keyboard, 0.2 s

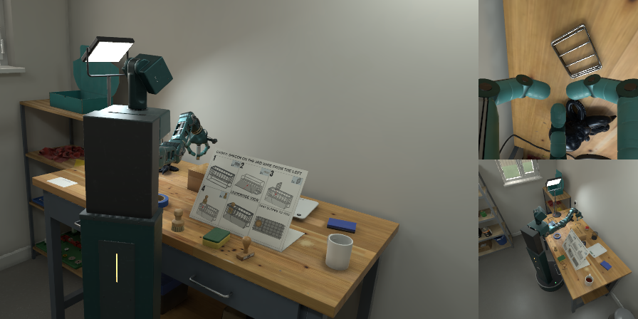R -175 611 2063, -3 97 23, -78 12 -61, 22, tips 0 -19 137, 17 10 136, -17 10 136. Base. Camera 704, 2 28 96, 100 -7 0

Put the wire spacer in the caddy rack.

> f14 w2 x1
